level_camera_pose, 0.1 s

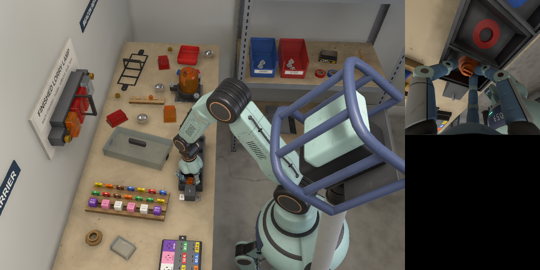R -35 1285 869, 9 100 -3, 99 -9 -5, 24, tips 0 -39 147, 9 6 146, -8 7 146. Base. Camera 1323, 0 76 65, 100 0 0
R491821467509600497599491495024t500500500i500500500m500500500 B500500500

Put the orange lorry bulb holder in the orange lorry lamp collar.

R491820467509600497599491495025t500499501i501499500m498499501
